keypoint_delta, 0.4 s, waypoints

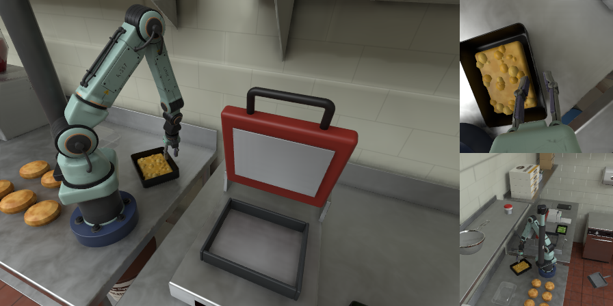R -202 496 703, -18 94 29, 85 0 53, 26. Camera 554, 3 56 83, 100 -5 0

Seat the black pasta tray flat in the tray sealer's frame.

R497513504500501500500501500
